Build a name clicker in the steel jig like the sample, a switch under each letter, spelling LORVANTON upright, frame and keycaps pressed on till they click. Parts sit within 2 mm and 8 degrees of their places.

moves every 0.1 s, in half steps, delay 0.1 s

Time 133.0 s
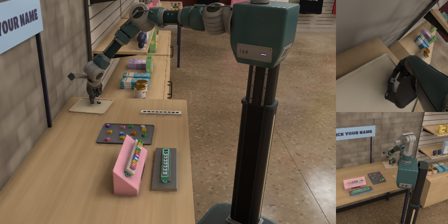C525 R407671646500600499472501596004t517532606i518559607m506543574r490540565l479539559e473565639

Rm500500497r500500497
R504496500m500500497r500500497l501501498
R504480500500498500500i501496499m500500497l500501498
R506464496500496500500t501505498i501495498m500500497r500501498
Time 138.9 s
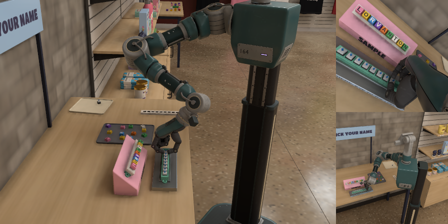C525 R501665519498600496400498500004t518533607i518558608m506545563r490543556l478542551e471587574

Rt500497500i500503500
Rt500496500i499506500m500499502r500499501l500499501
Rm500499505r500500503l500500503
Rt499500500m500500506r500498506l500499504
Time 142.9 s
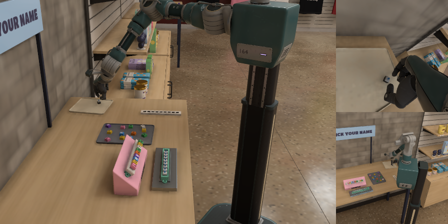C525 R417665646500600499441501580011t518529607i517565608m506544574r490540566l479539560e483556654

R502498500500500502500
hold
hold
R502514498500494500500
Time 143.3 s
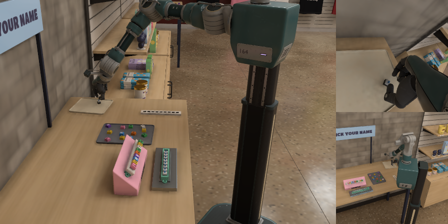C525 R416666646500600499441500581011t518529607i517565608m506544574r490540566l479539560e483556653

R500526496500488500500
R500528496500488500500
R500520498
hold
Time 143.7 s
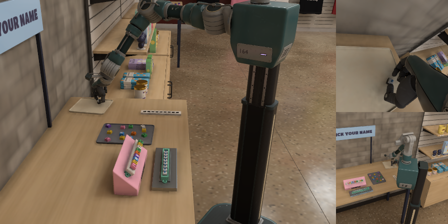C525 R416670646500600499437501577011t518529607i517565608m506544574r490540566l479539560e481557651

R502502498
hold
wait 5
R504498498500502500500t500505500i501495500
hold
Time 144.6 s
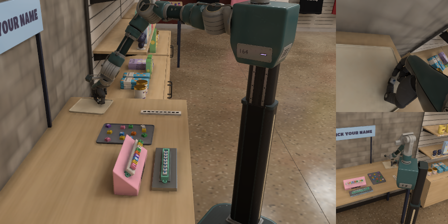C525 R415671646500600499436501577011t518529607i517565608m506544574r490540566l479539560e480558650

Ri501495500
Ri501495500
Rt500497499i500499499
Rt500500498i500497498m500500499r500500499l500500499
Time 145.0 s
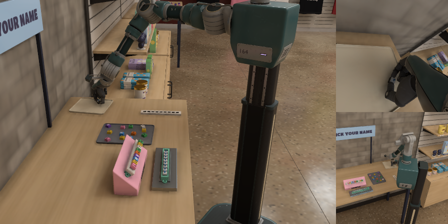C525 R416671646500600499437501578004t518533607i519560609m506544574r490540566l479539560e480558650

Rt500502498m500500497r500500497l500500498
Rt500504499i500496499l501500497
R502498500m500500497r500500497
R502496500i501496499m500500497r500500497l501501497
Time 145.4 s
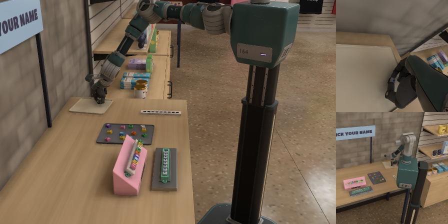C525 R416671646500600499437501578003t518533606i518558607m507544571r490540564l479539557e480558650

R502480500t501504498i501495498m500500497
R506464496500498500500t500505498i501494497m500500497r500500497l500500498
R523458479500494500500t500506498i501493497m500500497l500500498e524490531
R544464460500488500500t500506497m500500497r500501497l500500498
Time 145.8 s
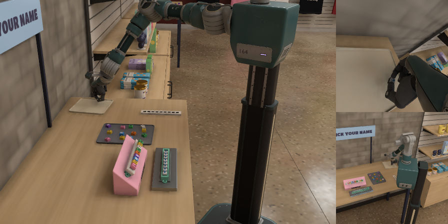C525 R416667645500600499436501577003t518533606i518558608m507544567r490540560l479539555e482557652

R569472435500484500500
R586478420500480500500t501506497m500501498r500501498l500501498
R593484406500476500500
R593486404500476500500
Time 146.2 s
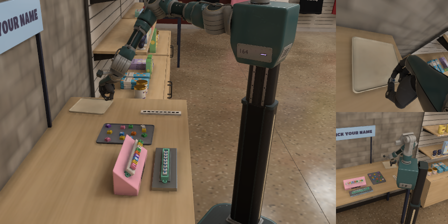C525 R430661632500600500428500569003t517533607i518558609m507544564r490541558l478540552e488554658

R593490404500476498500i501493496m500500498r500501499l500501499
R593490404500476498500e490510492
R591492402500476500500
R591492400498476500500r499501499
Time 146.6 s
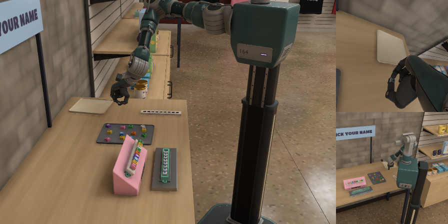C525 R448659613500600500417500556003t517533607i518558608m507545563r490541557l478541551e488553658

R591496400500476498500
R589496400500476498500
R585496398500476500500
R585496398500476500500
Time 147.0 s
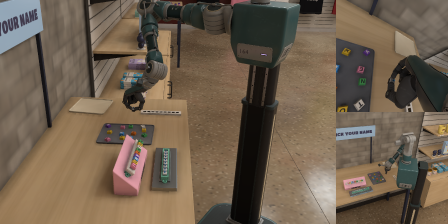C525 R466657594500600500409500541003t517533607i518558608m507545562r490542556l478541551e480558650

R583498396500478500500
R581498394500478500500e449552389
R579500392500478500500e456554376
R577500392500476500500e466550370
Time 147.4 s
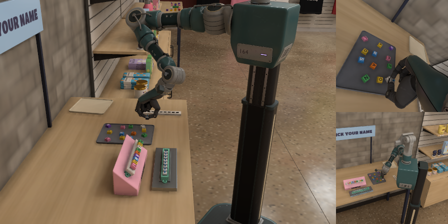C525 R482657573500600499404500527003t517533607i518558608m507545562r489542556l478541551e470568631

R574504389500478498500e481550367
R568504387500478500500e493546365
R562508383500478500500e505542368
R554510383500480500500e512534378
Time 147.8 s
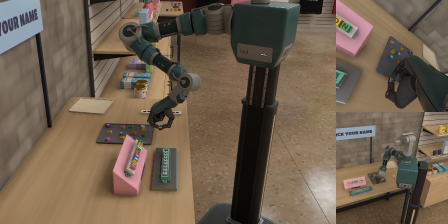C525 R496658551500600499401500512003t517533607i518558608m507545562r489542556l478541551e465579603

R536514388500484498500e517524399
R517516397498486500500e518514421
R500514420e513506449
R491512443498496500500e507500470
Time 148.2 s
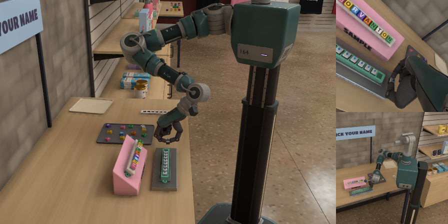C525 R502661529500600500400500501003t517533607i518558608m507545562r489542556l478541551e468584581

R491506472
R496502490
hold
hold
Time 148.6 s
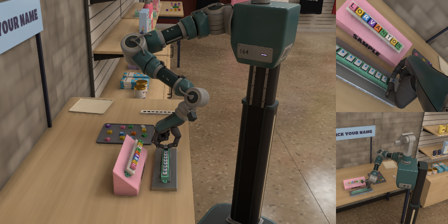C525 R501662524501600499400501500003t517533607i518558608m507545562r489542556l478541551e470584576

hold
hold
hold
R502500502
hold
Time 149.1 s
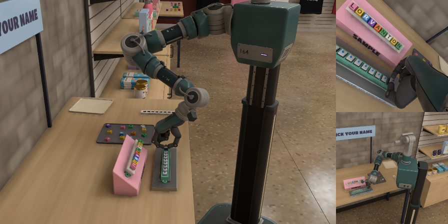C525 R501662524501600499400501500003t517533607i518558608m507545562r489542556l478541551e470585577

hold
hold
R502500500498500502500
R504500502494500506500
R504502502492500506500
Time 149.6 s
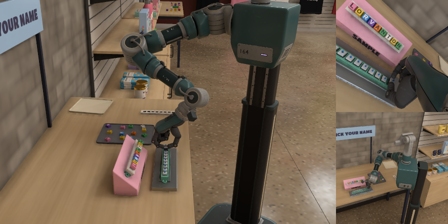C525 R501662524500600498400500500003t517533607i518558608m507545562r489542556l478541551e470585577

R504502502
R502504500
R502506500
R502510500
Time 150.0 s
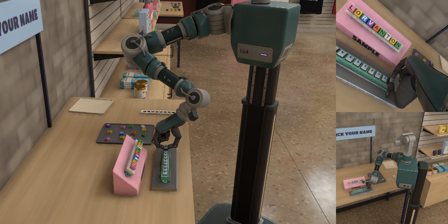C525 R501663524498600495400498500003t517533607i518558608m507545562r489542556l478541551e470586577

R504510502
R504508502
hold
hold
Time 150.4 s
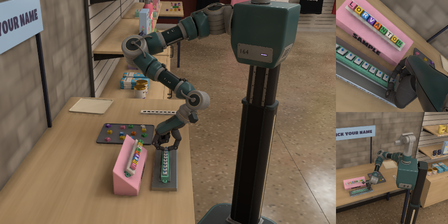C525 R501665524498600495400498500003t518533607i518558608m507545562r489542556l478541551e470587577

hold
Rt500503499i501496498
Rt500499500i500499500
Ri500501500
Rt500498500i500502500
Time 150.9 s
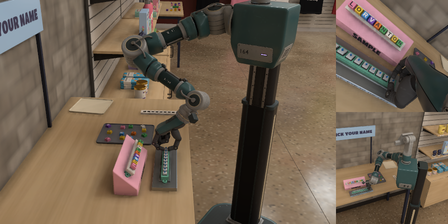C525 R501665524498600495400498500004t518532607i518558608m507545562r489542556l478541551e470587577

Rt500497500i500503500
Rt500496500i499506500m500500502r500499501l500499501
Rt499492500i498510499m500499506r501497503l501498503
Rt499492501i498510500m500498507r500499506l501498505
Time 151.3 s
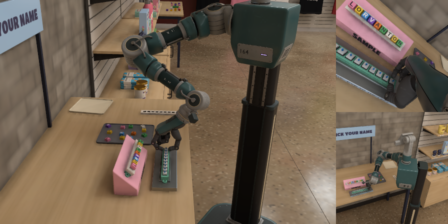C525 R501665524498600495400498500010t518529607i518563608m507544563r490541557l478541552e470587577

Rt499495500m500499507r500500505
Ri500503500m500500506r500499504
Rr500500502l500500502
Rr500500502
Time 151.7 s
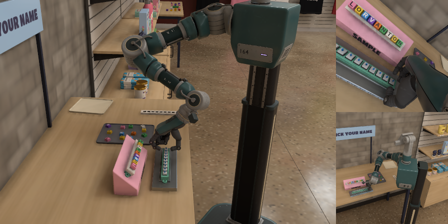C525 R501665524498600495400498500020t516522607i517571608m507543572r490540563l479539556e470587577

Rr500500502l500500502
Rm500500501r500500502
R502498500r500500502l501500502
R502496500
R502486500
R502474500
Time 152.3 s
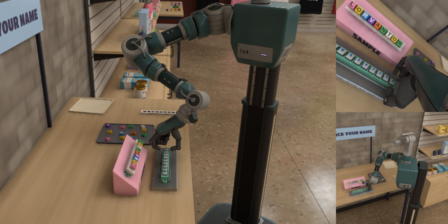C525 R501665524498600495400498500020t516522607i517571608m507543574r490540566l479539559e470587577

R504460498502498500500
R506454494508498496500
R508460494508498494500e494474492
R506478496
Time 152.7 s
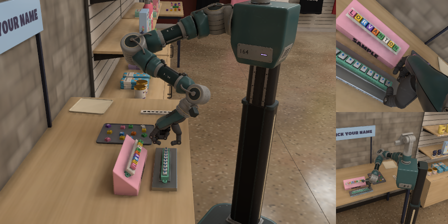C525 R501658524499600497400499499020t516522607i517571608m507543574r490540566l479539560e469584577

hold
hold
R502498500
R502490500e500492500
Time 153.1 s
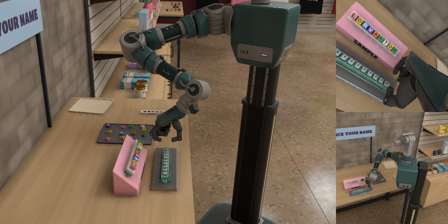C525 R502655523501600499400501498020t516522607i517571608m507543574r490540566l479539560e469581577

R502474500e500478502
R504458500e500462502
R504446500e500452504
R504446500e500450502
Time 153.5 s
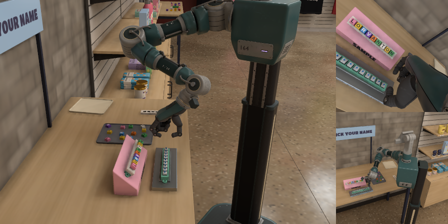C525 R502649523501600499400501499020t516522607i517571608m507543574r490540566l479539560e468578577

R502450500e500452502
R502456502e500454502
R502456502e500454502
R502456500e500454502
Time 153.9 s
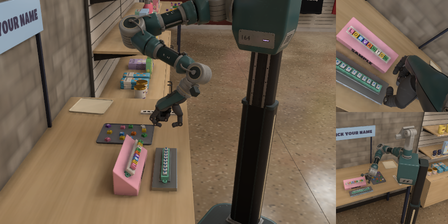C525 R502640523501600499400501499020t516522607i517571608m507543574r490540566l479539560e468568577

R504464500e502458500
R504480500
hold
hold
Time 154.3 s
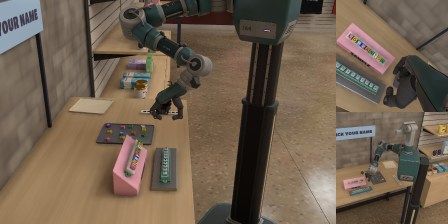C525 R502634523501600499400501498020t516522607i517571608m507543574r490540566l479539560e469560576

hold
R502498500
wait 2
R506500500502498500500
R512500499502496498500
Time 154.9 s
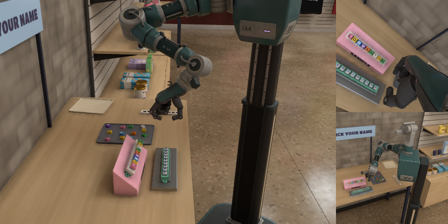C525 R501634523501600499400501498020t516522607i517571608m507543574r490540566l479539560e469560577

R518500495504494494500e502506500
R526500493504492492500e504514502
R532500492506488490500e506522502
R541500490507484486500e508524502
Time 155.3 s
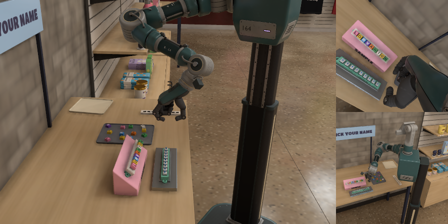C525 R505634522505600502400505494020t516522607i517571608m507543574r490540566l479539560e469562576

R545500486509482484500e510528500
R551498484509480482500e512532501
R555496485507476478500e516536503
R559494485507474476500e514538507
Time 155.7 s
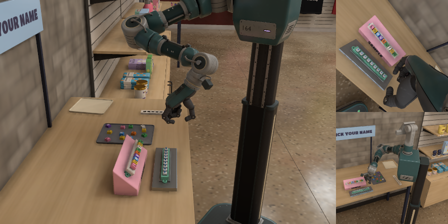C525 R514634520515598509403517482020t516522607i517571608m507543574r490540566l479539560e472568575

R563492485507472474500e518542507
R565488485507468472500e522546507
R563484485505466470500e525550511
R561482485503464470500e527554515
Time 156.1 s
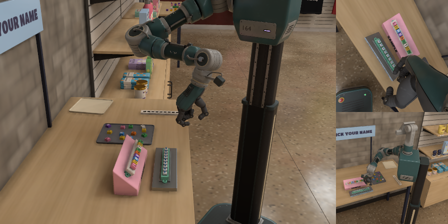C525 R527632517530594519413535464020t516522607i517571608m507543574r490540566l479539560e475576576

R559480487500464468500e531556518
R553476487498464468500e533556522
R547472488496462466500e535556526
R539470490492462466500e541556530
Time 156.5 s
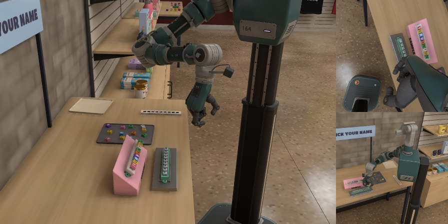C525 R538627515543586529434551445020t516522607i517571608m507543574r490540566l479539560e481587579

R530472493488462465500e544558534
R518474497484464467500e548558540
R506476500480466469500e550556543
R496478506475470471500e554554549
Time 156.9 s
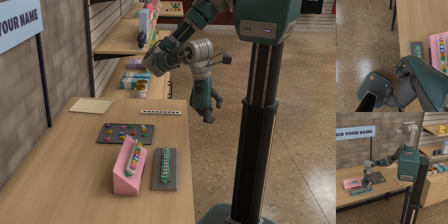C525 R543621514554577534464558426020t516522607i517571608m507543574r490540566l479539560e490598585

R486484509473472473500e558550551
R475490515471474477500e561546555
R465496522467478480500e563542559
R454504532465482484500e565538563
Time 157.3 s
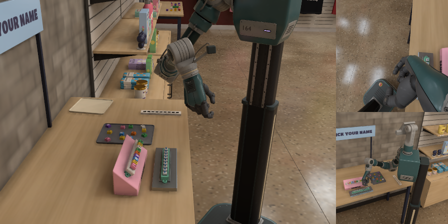C525 R539618516561573531489546412020t516522607i517571608m507543574r490540566l479539560e502608595

R448512541465486488500e567532565
R441520551466490492500e569524565
R439526561468494498500e569518567
R436530571468496502500e569512567
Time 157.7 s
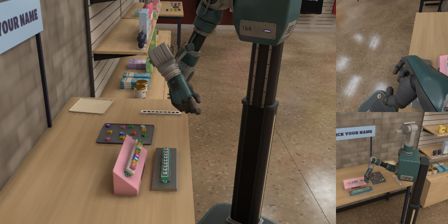C525 R527621524565574518499524403020t516522607i517571608m507543574r490540566l479539560e515615608

R436534581470500509500e569506569
R437538591473502513500e569500569
R439538601477502517500e567494567
R443536609479504521500e565488565
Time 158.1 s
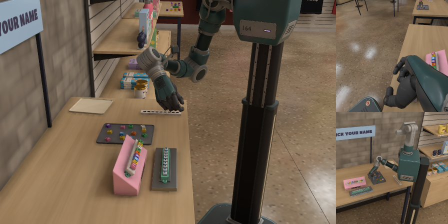C525 R514629540560580502498505400020t516522607i517571608m507543574r490540566l479539560e529617622

R446534615483504523500e563484565
R454530622489504527500e559480563
R460526624493504528500e557476557
R464520624497504530500e553472555
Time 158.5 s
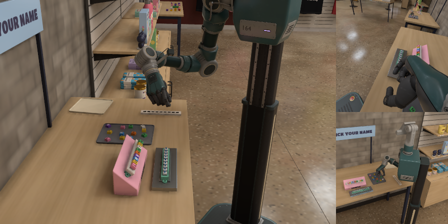C525 R502635564546588491495493400020t516522607i517571608m507543574r490540566l479539560e542614634

R468514623499502528500e550470550
R474508621503500528500e544470546
R478502615505500528500e542468542
R483498607507500526500e538468538
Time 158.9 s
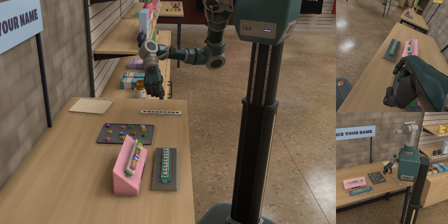C525 R495638589528595490494491401020t516522607i517571608m507543574r490540566l479539560e553608645

R487492599507500524500e534470534
R489490592507498522500
R492488580509498520500
R495488570509498518500
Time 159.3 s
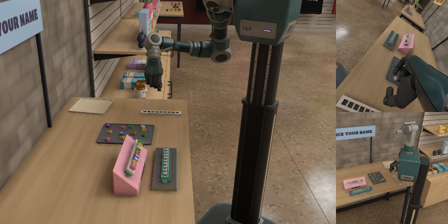C525 R492637609511599494496494400020t516522607i517571608m507543574r490540566l479539560e561602652

R497488556507498514500
R498488544505498510500
R498492532506498508500
R499494520
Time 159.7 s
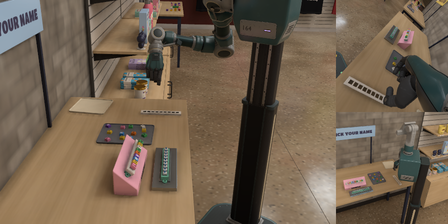C525 R491634620502600498497498400020t516522607i517571608m507543574r490540566l479539560e565598655

hold
R500498500
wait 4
R500500496
R500500494
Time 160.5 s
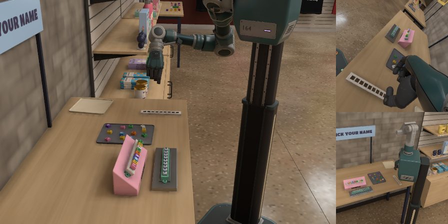C525 R490634623501600500498500400020t516522607i517571608m507543574r490540566l479539560e566596656

R498500492
hold
hold
hold
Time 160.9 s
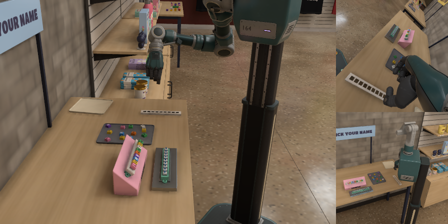C525 R490634622501600500498500400020t516522607i517571608m507543574r490540566l479539560e566597656

R504526498
R506556498502500502500
R510590498
R510604498e514526465
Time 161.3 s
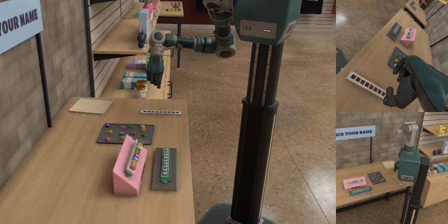C525 R491641622500600500498500400020t516522607i517571608m507543574r490540566l479539560e567597655

R512608499
R508596496
R508576498
R506554498
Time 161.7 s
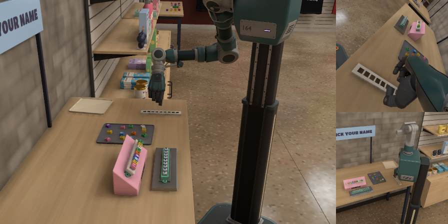C525 R493662622500600500498500400020t516522607i517571608m507543574r490540566l479539560e569602649

R504530498
hold
hold
hold
hold
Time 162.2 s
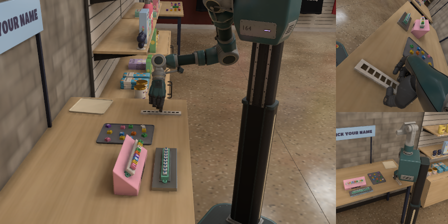C525 R493667622500600500498500400020t516522607i517571608m507543574r490540566l479539560e569603647

R500510498500502500500
R500522498
R500526496
R500520496
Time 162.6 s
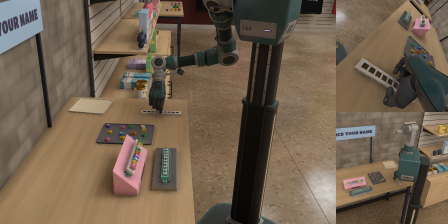C525 R493670622500600500497500400020t516522607i517571608m507543574r490540566l479539560e569604646

R500510498
hold
hold
hold
Re495492514
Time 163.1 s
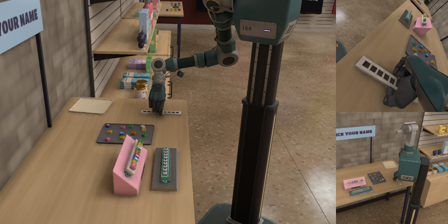C525 R493672622500600500497500400020t516522607i517571608m507543574r490540566l479539560e568604646

Re490470544
Re481450569
Re472440577
R502500498e466436572
